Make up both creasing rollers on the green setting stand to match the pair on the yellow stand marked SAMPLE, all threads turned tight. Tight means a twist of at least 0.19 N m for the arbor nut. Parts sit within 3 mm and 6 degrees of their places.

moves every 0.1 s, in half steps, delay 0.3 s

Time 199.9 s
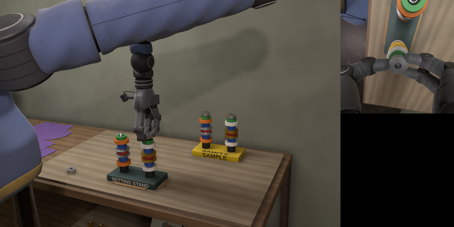C517 R475607538500600500532500595025t500475658i515522660m485523660e551487470

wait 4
Rt500504498i500496498m500496498
Rt500501500i500499500m500499500
R498496498500498500500t500499500i500501500m500501500
R498496498500494500500t500497500i500503500m500503500
R498496498500474500500t500496500i500504500m500504500
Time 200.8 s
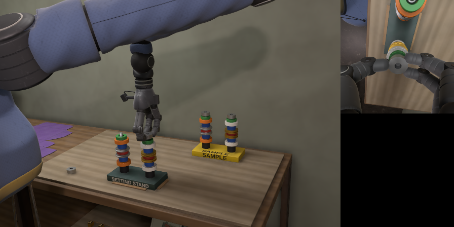C517 R475607538500600500532500595026t500474658i515522660m485523660e551487470

R498496498500452500500
R498498498500428500500i500503500m500503500
R498498498500412500500e503500493
R498498500500406500500
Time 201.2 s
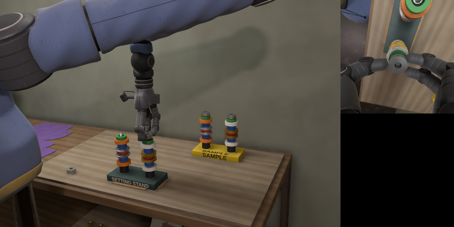C517 R475607538500600500512500599034t500470658i515526660m485527660e551487469

R498496500500404500500e503498493
R498498500500406502500
R498498500500404502500e502498491
R498498500502404500500
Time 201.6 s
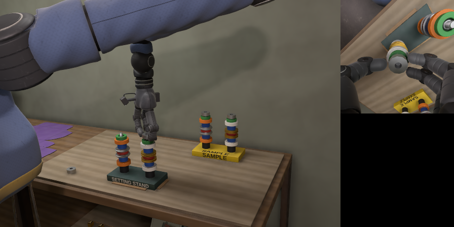C517 R476607538500600500447500584036t500470658i515528660m485528660e551486470

R498496500502404500500e501496494
R498496500500404500500
R496496501500404500500e501498496
R496498501500404500500
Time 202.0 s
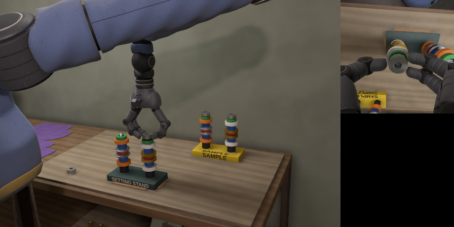C517 R476607538500600500404500528036t500470658i515528660m485529660e550485469

R496498501500404500500e503498495
R496498501500404500500
R496496499502404500500e501498494
R494496499502404502500
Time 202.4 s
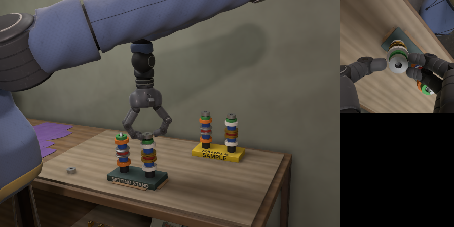C517 R476607538500600500410500456036t500470658i515528660m485529660e550484470

R496496499500406502500e501498494
R496498499500404500500
R496498499502404500500
R496498499502404500500e499500496
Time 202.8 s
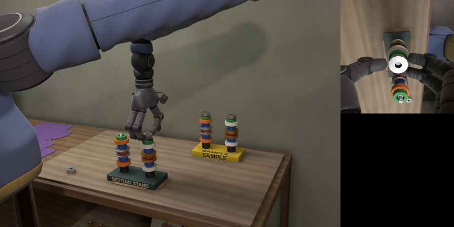C517 R475607538500600500461500408036t500470658i515528660m485529660e550483470

R496496499500404500500
R494496499500404500500e500496498
R495498497500406500500
R495498497500404500500e505500493
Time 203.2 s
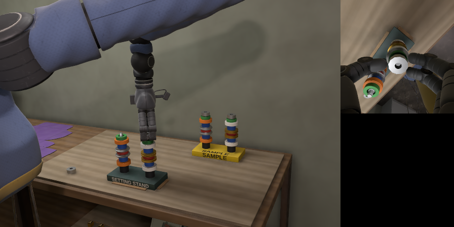C517 R475607539500600500533500406036t500470658i515528660m485529660e549482471

R497498496500404502500
R498496498500406502500e500496492
R497498496502408500500t500506501i500496500m500495500
R495496497502420500500i500495500
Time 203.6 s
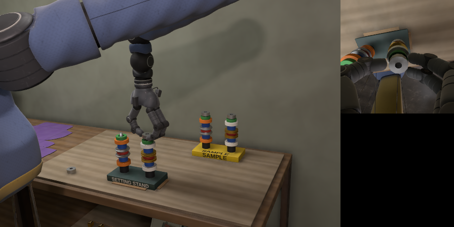C517 R475607538500600500587500451036t500470658i515528660m485529660e549481471

R498496498500440500500t500506500i500495500m500495500
R498498498500468500500t500499500i500500499m500495500e503500493
R498498498500494500500t500503497i500496498m500496498
R496496501500524500500t500508495i500493497m500493496
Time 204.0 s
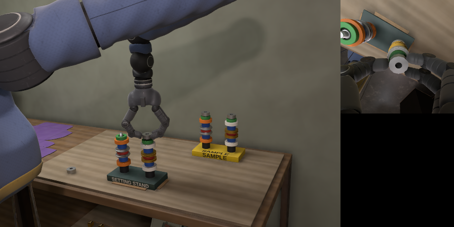C517 R475607538500600500600500508028t500474659i515525661m485525661e549480471

R496498501500550500500t500509495i500492497
R496496501500572500500m500493496e503506493
R496496501500588498500t500510496i500492497m500492497
R496496501500596498500t500511494m500491496
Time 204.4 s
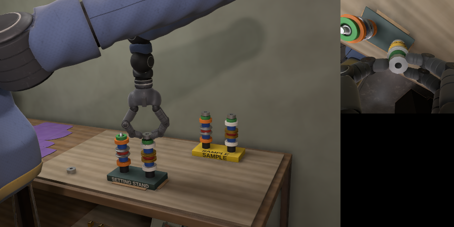C517 R475607538500600500600500495026t500475658i515523659m485523660e549481471

R498496500500596500500i500491496e504508491
R498496500500598500500
R498496500500596500500t500510495
R500496500500596500500e502508491
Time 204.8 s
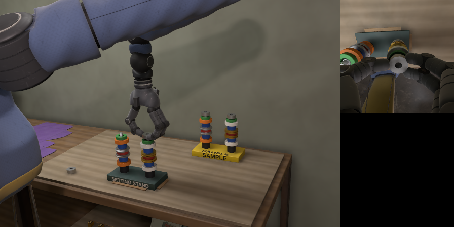C517 R475607538500600500573500432025t500476658i515523659m485522659e549481471

R500496500500594498500
R498496500500596498500
R500496500500596500500e504510491
R500496498500596500500
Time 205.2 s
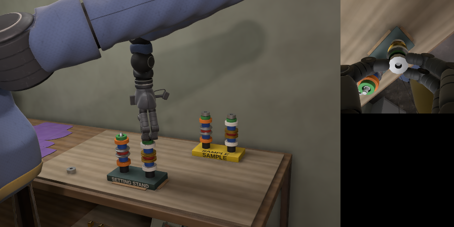C517 R475607539500600500509500400025t500475658i515523659m485522659e549482471

R500496498500596500500t500509496i500492497m500492497e502506491
R500496498500596500500
R500496498498594500500
R499496496498598500500e504510491
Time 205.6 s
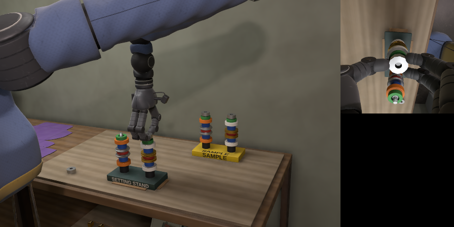C517 R475607539500600500440500420025t500476658i515523659m485522659e550483470

R497496496500596498500
R497496496500596498500e503506493
R497496496500594500500m500493497
R497496496500596500500e502506491
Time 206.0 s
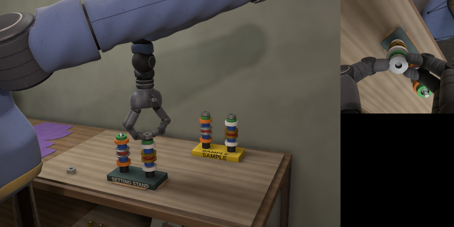C517 R476607538500600500402500480025t500475658i515523660m485522660e550485470

R497496496500596500500
R495496497500596498500
R495496497498596498500e504508497
R495496497498594500500
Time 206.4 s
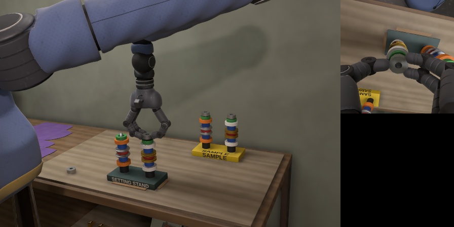C517 R476607538500600500413500549025t500475658i515523660m485522660e551486469

R495496497500596500500e504506489
R495496497500596498500
R496496499500594498500e502506498
R496496499500580500500
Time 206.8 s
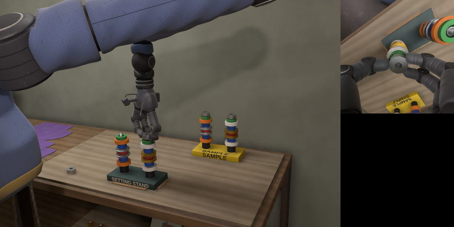C517 R476607538500600500468500595025t500475658i515523660m485522660e551487469

R496496499500562500500
R496496499500534500500
hold
Rt500507496i500494497m500494497
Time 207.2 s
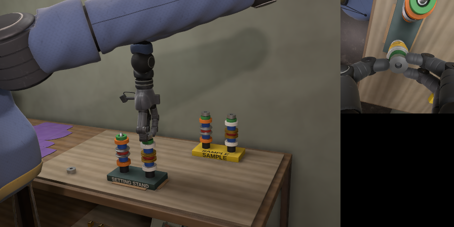C517 R475607537500600500527500596025t500475658i515523660m485522660e551488469

Rt500505498i500495498m500496498
Rt500504498i500496498m500497498
Rt500501499i500499499m500499499
Rt500499500i500501500m500501500
Rt500498500i500502500m500502500
R496496499500494500500t500497500i500503500m500503500
R498498498500474500500t500497500i500503500m500503500e499496496
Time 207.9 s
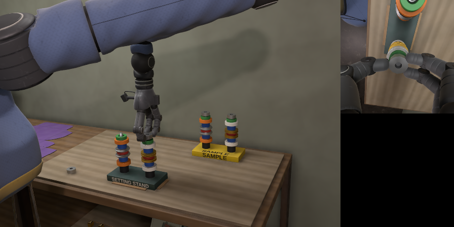C517 R475607537500600500532500595028t500474658i515524660m485524660e551488469

R498498498500454500500
R498498500500432500500m500502500
R500498500500414500500e503504493
R500496500502408500500
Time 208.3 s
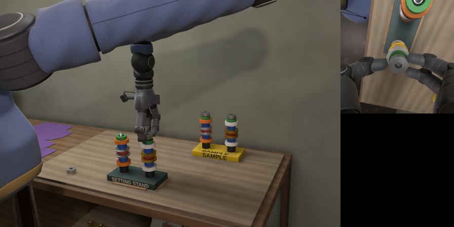C517 R475607538500600500513500599034t500471658i515528660m485527660e551487469

R498496498502408500500e501500494
R498498498500408500500
R498498500500408500500e499494496
R498498500500408500500
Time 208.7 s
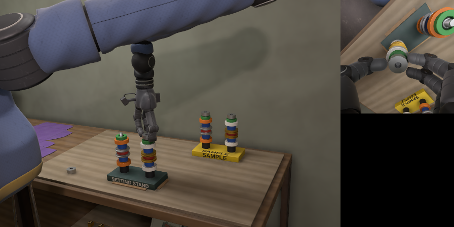C517 R476607538500600500449500586035t500470659i515528660m485528660e551487469

R498496500500406500500
R496496501500408500500e502500498
R496498501502408500500
R496496501502408500500e501498494
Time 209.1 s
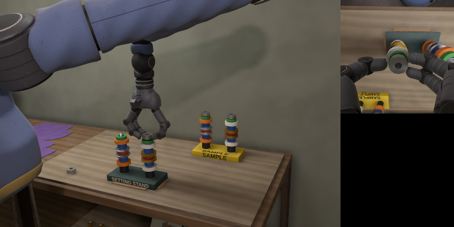C517 R476607538500600500405500532036t500470659i515528660m485528660e551486470

R496496501500408500500
R496496501500408500500e501498496
R496498501500408502500
R496498501500408500500e503498495
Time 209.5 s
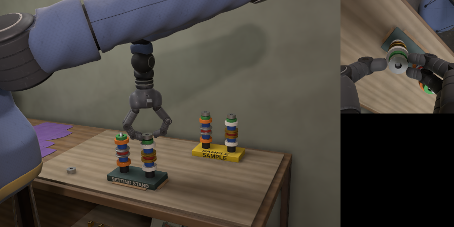C517 R476607538500600500407500463036t500470659i515528660m485528660e550484470

R496498499500406500500
R496498499500408500500e501498496
R496498499500408500500
R496496499502408500500e501498494
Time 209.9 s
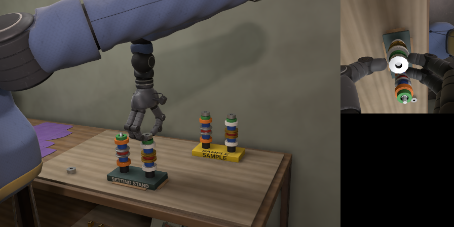C517 R475607539500600500453500412036t500470659i515528660m485528660e550484471

R496496499502408502500
R495496497500406502500e502498491
R495498497500406500500
R494498499502408500500e500498498
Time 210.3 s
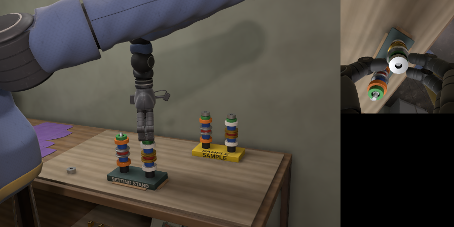C517 R475607539500600500521500402036t500470659i515528660m485528660e549483471

R495498497500406500500
R497496496500408500500e504502491
R497498496500412502500t500505500i500496500m500496500e502500491
R498498498500422500500t500506500i500495500m500495500
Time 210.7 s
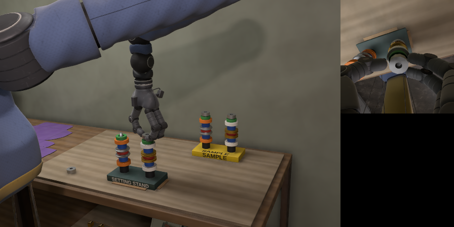C517 R475607538500600500580500440036t500470659i515528660m485528660e549481472

R498496498502442500500i500495500
R496496499500468500500t500498500i500495500m500495500
R498498498500494500500t500500498i500498499m500498499
R496498499500522500500t500506496i500494497m500495497
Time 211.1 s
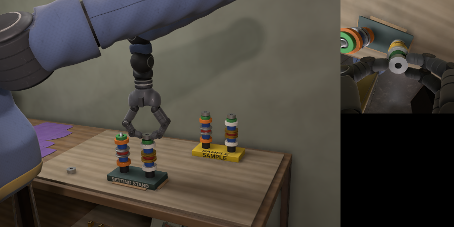C517 R475607538500600500600500493028t500474659i515524660m485524660e549480471

R496498499500548500500t500512494i500491495m500492496e503504493
R496496501500572500500t500512495i500490496m500491496
R496496501500586498500t500513495i500489496m500490496e503506495
R498496500500594498500m500489496
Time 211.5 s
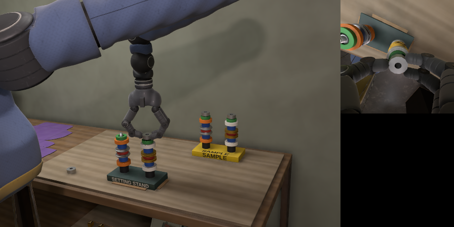C517 R475607538500600500598500480025t500475657i515523659m485523659e549481471

R498496500500592500500t500511495e504510491
R498496500500592500500
R498496498500592498500t500510496i500490496m500490496e503506495
R498496500500594498500m500491496
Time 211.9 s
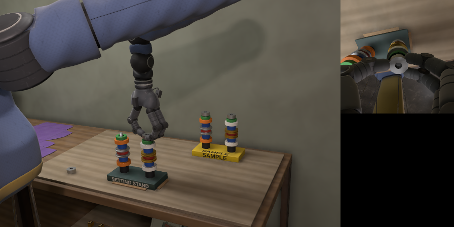C517 R475607538500600500563500423024t500476658i515523660m485523660e549482471

R498496500500592500500t500509496i500491496e504510491
R498496498500594500500
R498498498500592498500m500492496e503506495
R498498498498594498500
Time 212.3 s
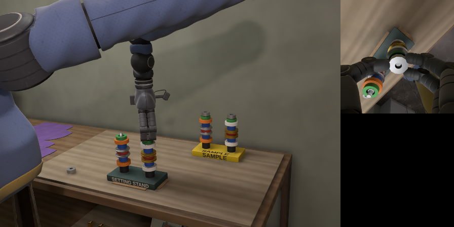C517 R475607539500600500498500400024t500476658i515523660m485522660e550483471

R498496498498594500500t500510496i500490496m500491496e504508491
R498496498500592500500t500512495i500489495m500490495
R498498498500592498500m500489495e505506493
R498498498500594498500
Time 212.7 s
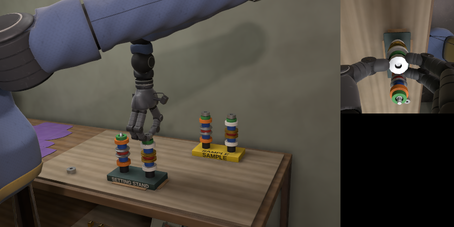C517 R475607538500600500434500425024t500476658i515523660m485522660e550484470

R498496498500594498500e505508493
R498496498498592500500
R498498498498592500500e506510491
R498496498500592500500
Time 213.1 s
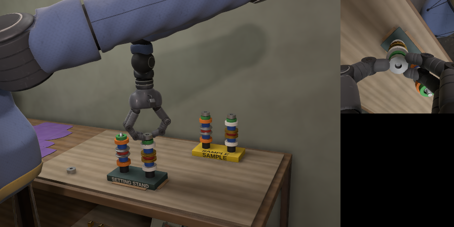C517 R476607538500600500401500486024t500476658i515522660m485522660e550485470

R498496498500592498500e506508491
R498498498500594498500e505506493
R496498499500594500500
R496496499500594500500e502504491
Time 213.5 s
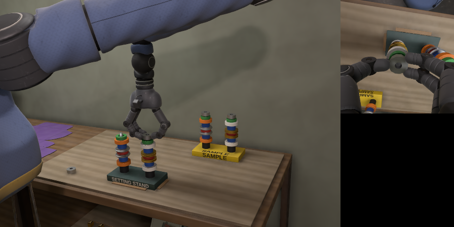C517 R476607538500600500415500553024t500476658i515522660m485522660e551486470

R498496498500594500500
R496498499500594500500
R500498500498592498500e507508493
R500496498498580500500
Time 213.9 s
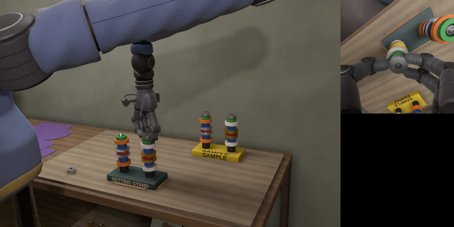C517 R475607537500600500470500595024t500476658i515521660m485523660e551487470

R496496499500560500500
R500498498500536500500
hold
hold
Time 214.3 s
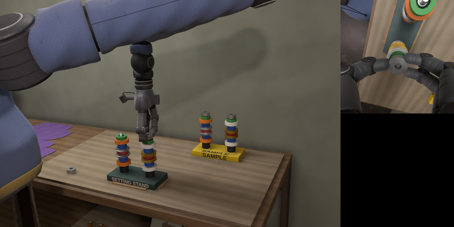C517 R474607538500600500527500596024t500475659i515520659m485523660e551488470

hold
Rt500506497i500496498m500494498
Rt500499500i500499500m500499500
Rt500499500i500501500m500501500
R499496496502500500500t500498500i500502500m500503500
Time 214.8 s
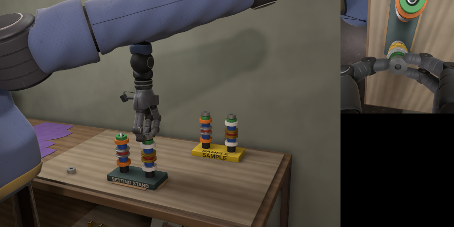C517 R475607538500600500532500595024t500475659i515521659m485523660e551488470

Rt500497500i500503500m500504500
Rt500496500i500505499m500505500
Rt500497500i500505500m500503500
Rt500499500i500504500
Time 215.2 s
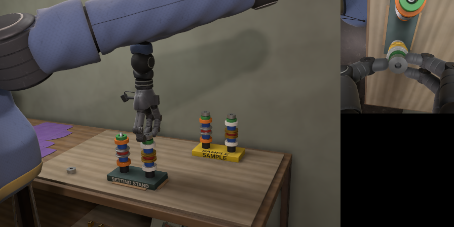C517 R475607538500600501532500595030t500472659i515524660m485526660e551488469

R496494499t500498500i500504500m500502500
R492476502t500497500i500503500m500503500e497484495
R484456503500496500500
R456452513500490500500
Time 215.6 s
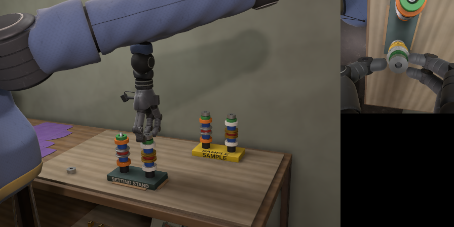C517 R475607537500600501532500595038t500469659i515530660m485529660e551488469

R427462525500486498500
R407482533498482498500e462472595
R401502534498480500500e455482601
R400514532500478502500e452496599
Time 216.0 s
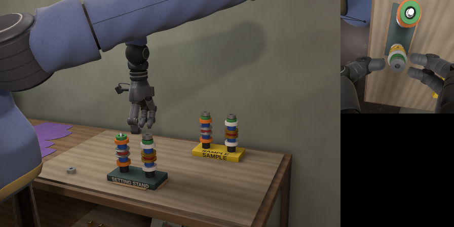C517 R467599540500600501526499597042t500467659i515531660m485531660e547481477

R404522529500476502500e450504598
R404526529500474502500
R406532531502474502500
R404536531502472502500
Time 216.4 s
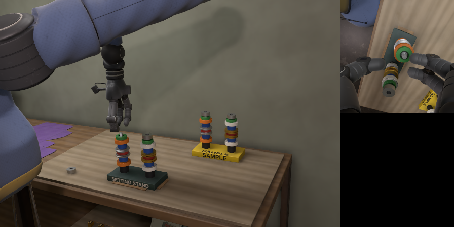C517 R445601548500600500509500600042t500467659i515531660m485531660e534478502

R408540530500472500500e435526592
R408546528500474500500e432530589
R410550528502474502500e432538581
R416554527502476502500e439542571
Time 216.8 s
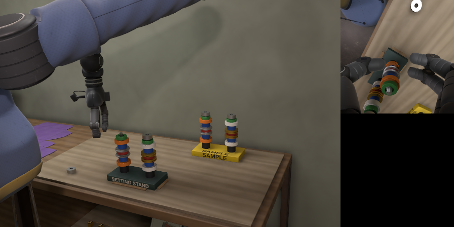C517 R425610554500600500489500599042t500467659i515531660m485531660e519482524

R421558524502478502500
R425566523502480502500
R435572521502482500500
R456568513500486500500e459554539
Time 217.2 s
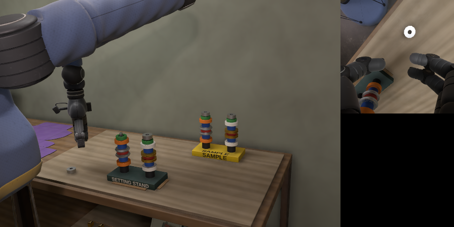C517 R407622560500600500471500596042t500467659i515531660m485531660e503490542

R475556507502492502500
R490530502502496502500
hold
hold
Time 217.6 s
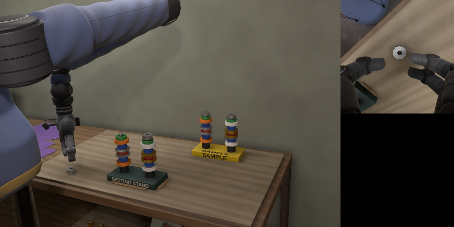C517 R397636564500600500461500592042t500467659i515531660m485532660e492502552

R498522498
R496546499t500506500i500496500m500496500
R496550499t500507500i500495500m500495500
R498538500i500495500m500495500e498528502
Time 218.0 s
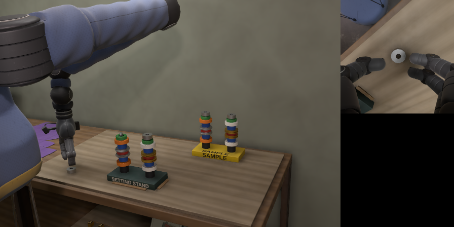C517 R396640564500600500460500592042t500467659i515531660m485532660e492505552

R500520498t500503500i500495500m500495500
R498504498t500499500i500495500m500495500
Ri500499500m500499500
Rt500504497i500497498m500496498
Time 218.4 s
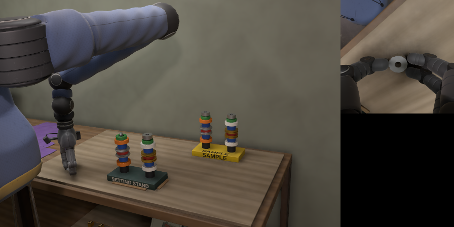C517 R396649564500600500460500592030t500473659i515526660m485526660e491511553

Rt500510495i500493496m500493496
Rt500512494i500491496m500490495
hold
R498498498t500511495i500489496m500489495
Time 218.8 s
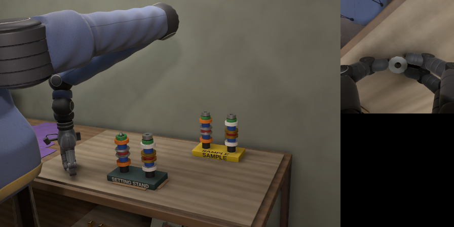C517 R396649564500600500460500592026t500475657i515523659m485523659e491511553

Rm500488496
Rt500512496i500488496
Rt500512495m500488495
hold
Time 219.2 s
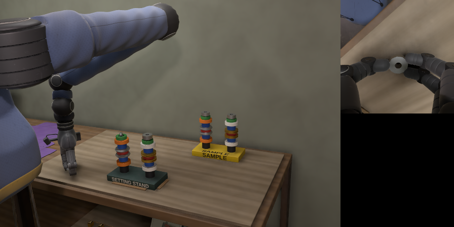C517 R396649564500600500460500592025t500475657i515523659m485523659e491511553

R498496498t500511495i500490495m500489495
R498492498t500510496
R498482498500494500500i500490496m500490496
R500468498500484500500
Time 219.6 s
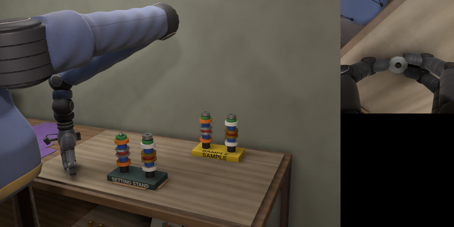C517 R396648564500600500460500592025t500475658i515523660m485523660e491511553

R504454499500462500500t500509496
R512442498502436500500e513440485
R517442495500420500500i500491496e517432480
R521448492500412500500m500491496e518440478
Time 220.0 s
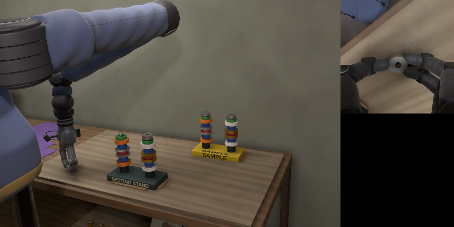C517 R397642564499600500447499585025t500475658i515523660m485523660e492506552

R523456491500412500500t500509497e520450476
R523460493500414500500e520452476
R523464493500414500500e521458473
R523464493500414500500e521460473
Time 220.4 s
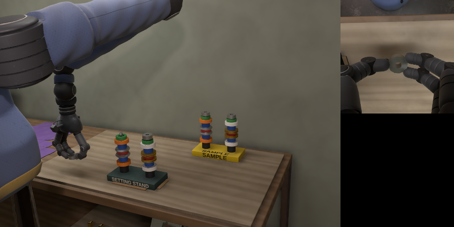C517 R402631562499600501407499536025t500475658i515523660m485523660e495492548

R523468491500414500500e519464474
R523468491500412498500e516462477
R525470491500412498500e517466474
R523472493500414500500e521466471
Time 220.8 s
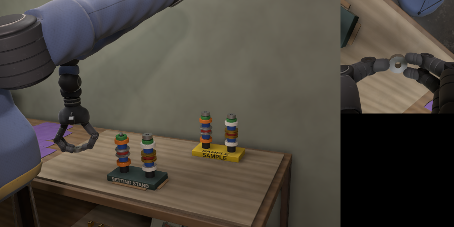C517 R407624561499600501404499472025t500475658i515523660m485523660e499482542

R525474493498412500500e521468471
R525474491498414500500e519470472
R525474491500412500500e519470470
R523474491500412500500e520468469
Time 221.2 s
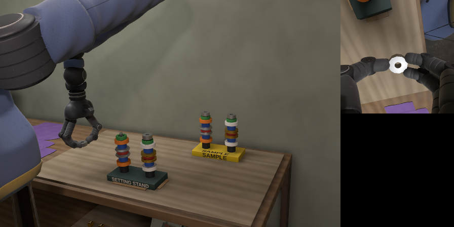C517 R413619559499600500441499419025t500475658i515523660m485523660e502475537

R523474491500414500500e517474472
R525476491500414500500e519474470
R525476491500414500500e519476470
R527476491500414500500e520476467
